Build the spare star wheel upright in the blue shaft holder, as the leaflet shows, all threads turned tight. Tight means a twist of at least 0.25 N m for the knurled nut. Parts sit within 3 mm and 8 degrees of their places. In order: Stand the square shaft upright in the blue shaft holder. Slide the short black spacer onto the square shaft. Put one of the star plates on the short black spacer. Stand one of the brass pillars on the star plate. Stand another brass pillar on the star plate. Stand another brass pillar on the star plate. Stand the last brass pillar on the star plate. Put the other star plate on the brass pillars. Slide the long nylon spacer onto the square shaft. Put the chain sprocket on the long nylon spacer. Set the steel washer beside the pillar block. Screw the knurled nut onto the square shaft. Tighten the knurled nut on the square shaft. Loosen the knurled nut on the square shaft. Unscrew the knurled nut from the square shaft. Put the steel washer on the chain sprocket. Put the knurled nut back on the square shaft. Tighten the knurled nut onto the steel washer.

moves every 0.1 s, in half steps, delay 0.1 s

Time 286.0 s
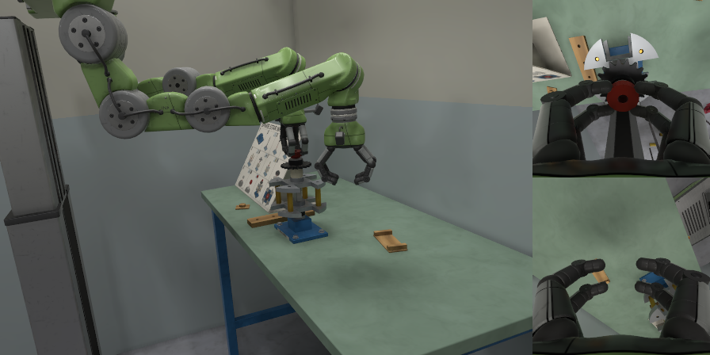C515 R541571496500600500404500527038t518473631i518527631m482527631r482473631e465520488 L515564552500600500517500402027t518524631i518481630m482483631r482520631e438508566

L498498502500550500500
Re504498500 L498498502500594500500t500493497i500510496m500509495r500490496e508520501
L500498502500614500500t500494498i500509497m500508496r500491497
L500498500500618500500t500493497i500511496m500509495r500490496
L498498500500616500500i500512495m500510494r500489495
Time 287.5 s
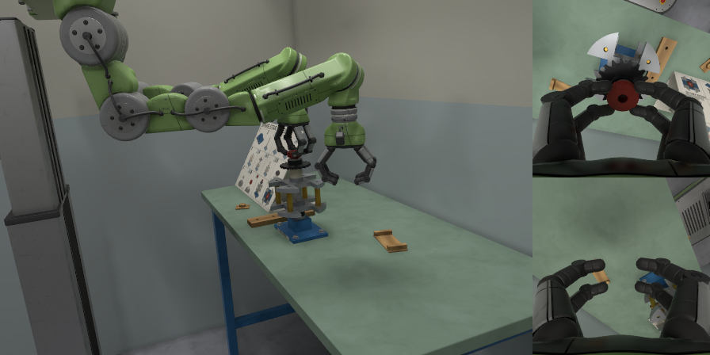C515 R541572496500600500404500527038t518473631i518527631m482527631r482473631e464520488 L515564552499600500453500588027t518523631i518480631m482484631r482520631e441519565

L496498502500618500500
L494498503500618498500
L494498502500618498500
L494498503500618500500
L496498504500618500500
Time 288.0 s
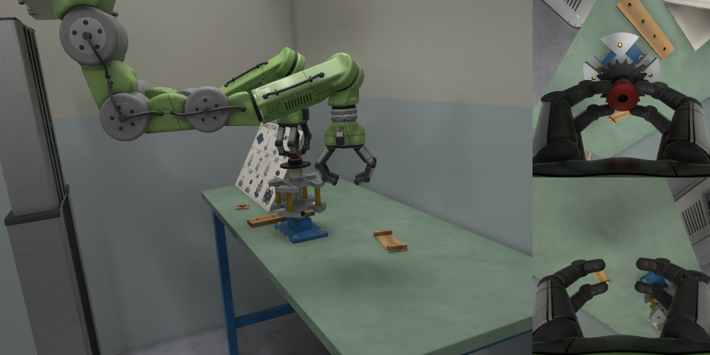C515 R541571496500600500404500527038t518473631i518527631m482527631r482473631e464520488 L515564552500600500567500574027t518523631i518480631m482484631r482520631e441524565

L496498504500618500500e500502500
L496498504500616500500
L496498504500616498500
L498498504500616498500t500494497i500509496m500509495r500492496
L498498504500618500500t500498499i500503499m500503499r500497499
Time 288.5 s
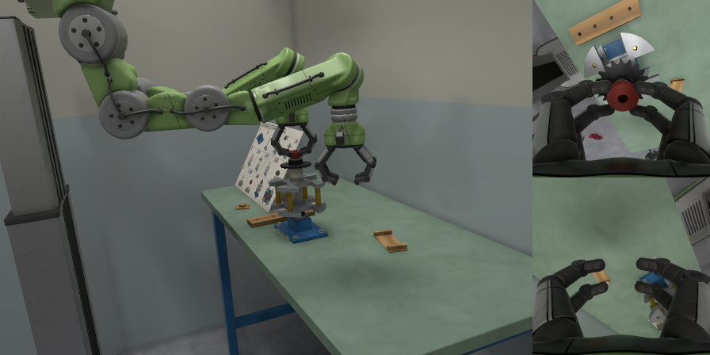C515 R541571496500600500404500526038t518473631i518527631m482527631r482473631e464520488 L514564552501600501596499473027t518523631i518480631m482484631r482520631e442527565

L498498504500610500500t500501500i500499500m500499500r500501500
L498498502498568500500t500502500m500498500
L498498502500522500500t500503500i500498500m500497500r500502500
L498498502500504500500t500503500i500497500m500497500r500503500
Li500497500m500497500r500503500
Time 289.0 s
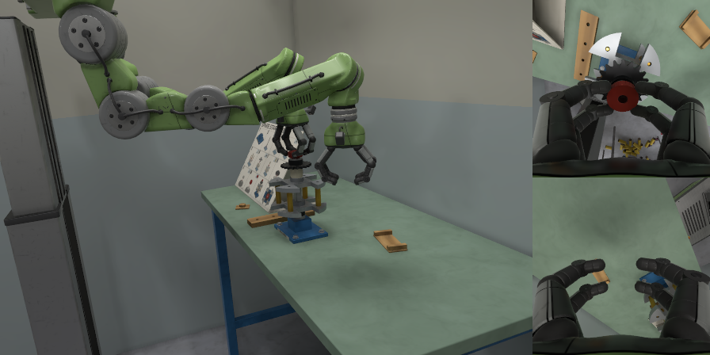C515 R541571496500600500404500526038t518473631i518527631m482527631r482473631e464520488 L515564552501600500561500421031t518526631i518479631m482481631r482522631e442528565

Lr500503500
L496498502500490500500
L496498502500450500500t500499500
L494498500500406500500i500499500m500497500
L494498500500386500500t500498500r500499500
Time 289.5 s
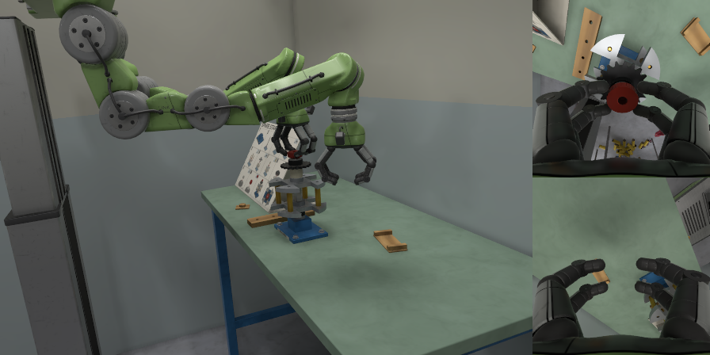C515 R541572496500600500404500526038t518473631i518527631m482527631r482473631e464520488 L515564552500600500579500439034t518527631i518476631m482479631r482525631e442526565

L496498500500384500500
L496498500500382500500
L498498500500382500500t500499500
L498498500500384500500
L498498502500384500500
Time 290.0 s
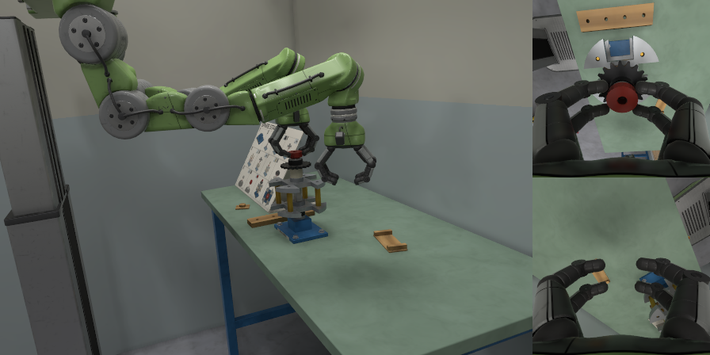C515 R541571496500600500404500527038t518473631i518527631m482527631r482473631e464520488 L515564552500600500594500534033t518525631i518475631m482476631r482524631e441522565

L496498502500382500500
L498498502500382498500
L498498502500384500500
L498498502500384500500e504484500
L498498502500382500500
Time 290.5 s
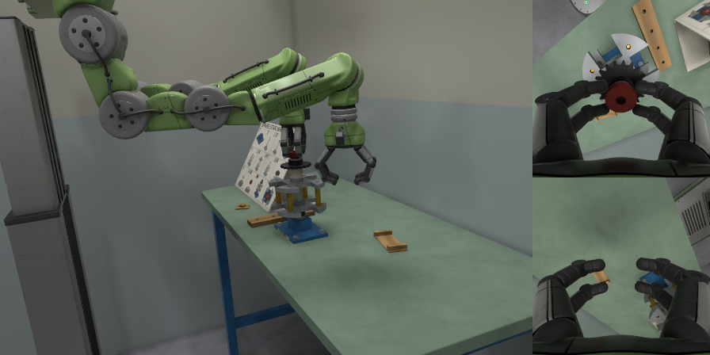C515 R541571496500600500404500527038t518473631i518527631m482527631r482473631e464520488 L515564552499600500511500599033t518524631i518475631m482476631r482524631e440517565

L498498502500382500500
L498496502500384500500
L498498502500382500500
L496498504500382498500
L496498504500384498500e500488502
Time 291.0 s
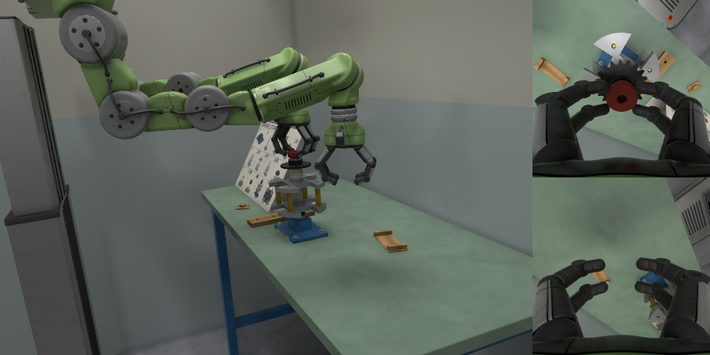C515 R541571496500600500404500527038t518473631i518527631m482527631r482473631e464520488 L515564552499600500410499544033t518524631i518475631m482476631r482524631e439510565

L496498502500384500500e502496502
L496498502498382500500
Re504498500 L496498502500382500500e502500502
L496500504500384500500
L496498502500382500500
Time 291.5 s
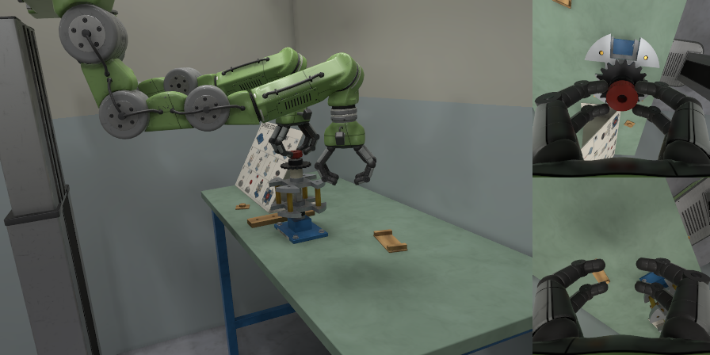C515 R541572496500600500404500526038t518473631i518527631m482527631r482473631e464520488 L515564552500600499421499439033t518524631i518475631m482476631r482524631e439509566

L496498502500382500500t500497500i500503500m500503500r500497500
L496498502500384500500t500495500i500506500m500505500r500494500
L496498502500390500500m500505500
L496498502500432498500t500501499i500506499m500505499r500499499
Li500501499m500505499e506542498
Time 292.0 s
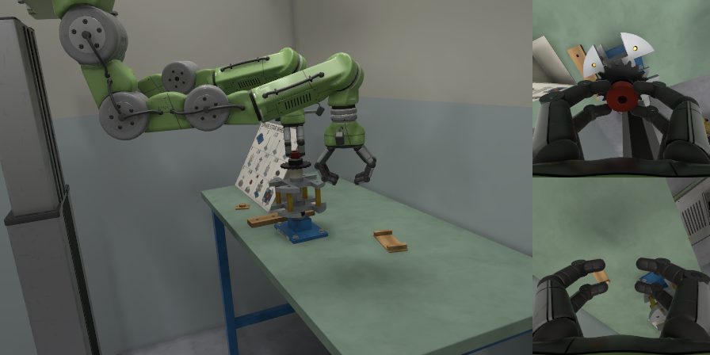C515 R541571496500600500404500527038t518473631i518527631m482527631r482473631e464519488 L515564552500600499507499400025t518521631i518480631m482480631r482520631e438503566

L496498504500496500500m500505500
Lt500498499i500504498m500502498r500495498
Lt500495498i500507497m500505497r500491496
L498498500t500494498i500508497m500506496r500489496
Lr500490496
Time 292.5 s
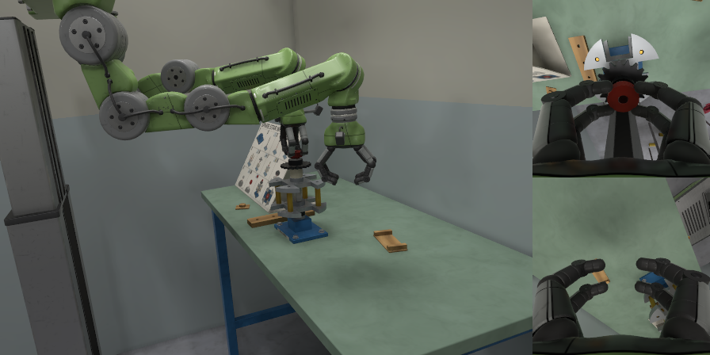C515 R541571496500600500404500526038t518473631i518527631m482527631r482473631e464519488 L515564552501600499518499402026t518523630i518481630m482483630r482521631e438503566

hold
hold
Re504498500 L498498502500508500500i500509496m500507496e506508500
L498498502500550500500r500490495
L498498502500594500500t500494497i500510496m500508496r500489495
L498498502500614500500t500493497i500511495m500509495r500488494
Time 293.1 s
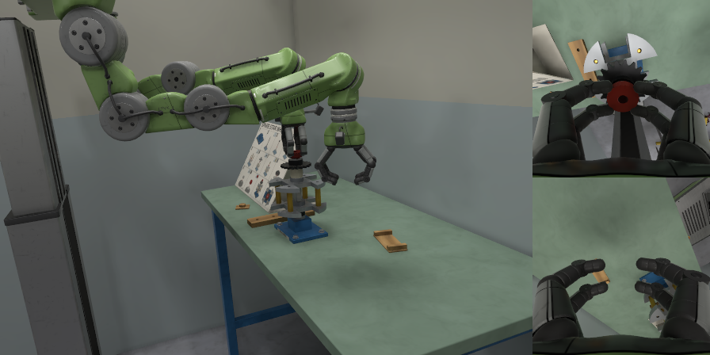C515 R541571496500600500404500527038t518473631i518527631m482527631r482473631e464519488 L515564552501600499491499400025t519522630i518481631m482483630r482521631e438505566

L498498502500618500500i500512495m500510495r500487494
L498498500500618500500
L498498500500618500500
L496498500500618500500
L496498500500616500500
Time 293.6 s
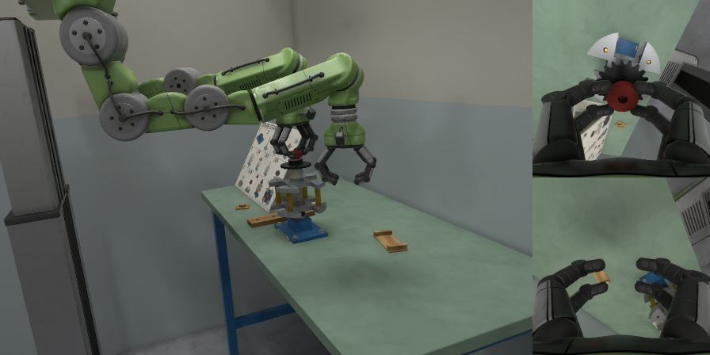C515 R541571496500600500404500526038t518473631i518527631m482527631r482473631e464519488 L515564552500600499407500464025t519522631i518481631m482483631r482521631e439510566

L496498500500618500500
L496498502500618500500
L494498502500616500500
L494498502500616500500
L494498502502616500500
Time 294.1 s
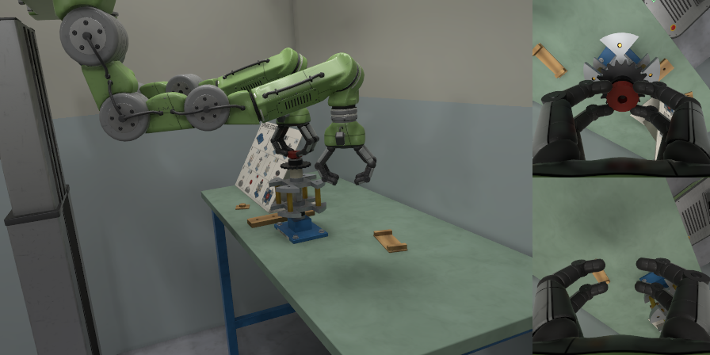C515 R541572496500600500404500527038t518473631i518527631m482527631r482473631e464519488 L515564552500600499419500559025t519522631i518481631m482482631r482521631e439513566

L496498502502618500500
L496498502500618500500
L496498502500618500500
L496498504500620500500
L496498504500618500500
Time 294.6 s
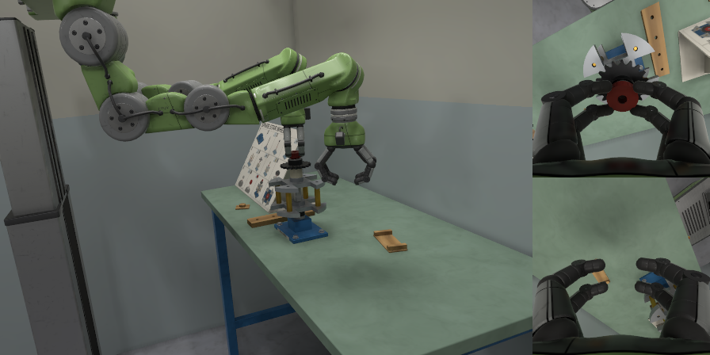C515 R541571496500600500404500527038t518473631i518527631m482527631r482473631e464519488 L515564552499600500517500599025t519522631i518481631m482483631r482520631e440518565

L494498503500618498500
L494498503500618498500
L496498506500618500500
L496498506500614500500
L496498506500588500500
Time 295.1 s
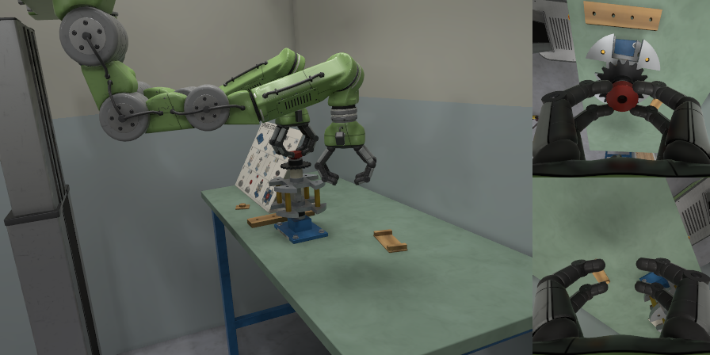C515 R541571496500600500404500527038t518473631i518527631m482527631r482473631e464519488 L514564552500600500598500519024t519521631i518481631m482483631r482520631e441523565

L498498506500558500500
L496498502500490500500
hold
hold
hold
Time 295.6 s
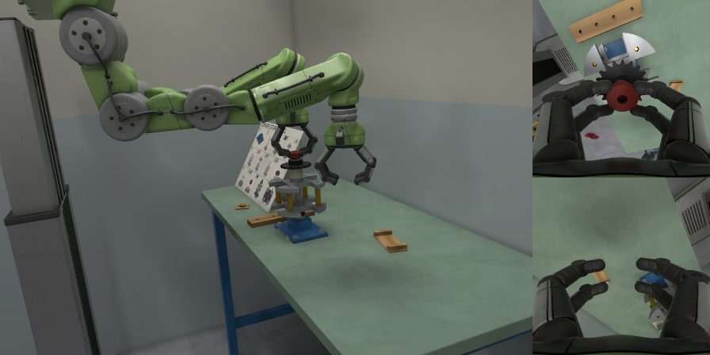C515 R541571496500600500404500526038t518473631i518527631m482527631r482473631e464519488 L514564552500600500600500500024t519522631i518481631m482483631r482520631e441523565

L496498502
L496498502500502500500
L496498502500516500500
L496498504500532500500
L498498504500538500500
L498498504500536500500
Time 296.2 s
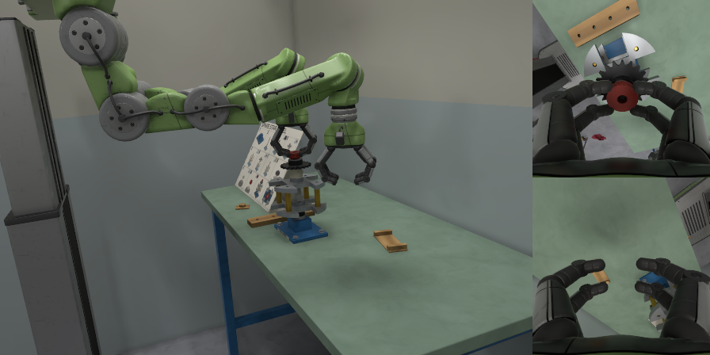C515 R541571496500600500404500527038t518473631i518527631m482527631r482473631e464519488 L514564552500600500599500488024t519521631i518481631m482483631r482520631e441524565

L496498502500498500500
hold
hold
hold
hold
